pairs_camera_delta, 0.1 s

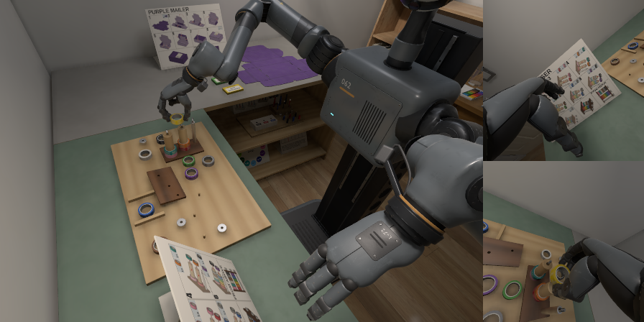R -213 -145 823, -6 71 70, -100 -5 -4, 37, tips 16 19 123, 26 73 124, 6 72 124, -13 41 58. L 138 172 390, -5 70 71, 90 -28 34, 96, tips 17 13 122, 29 -106 123, 6 -107 125, -18 -107 121. Base. Camera 660, 5 -70 -71

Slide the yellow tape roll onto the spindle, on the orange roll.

R: position x=+8 y=-3 z=+14 rotation rx=+0.7 ry=+3.2 rz=+2.5 grip=-15 thumb thumb_x=+1 thumb_y=+11 thumb_z=-2 index index_x=+0 index_y=-5 index_z=-1 middle middle_x=+0 middle_y=-4 middle_z=-1 ring ring_x=+0 ring_y=+0 ring_z=+0 | L: position x=-1 y=+1 z=+0 | base forward=+0 left=+0 turn_left=+0.0
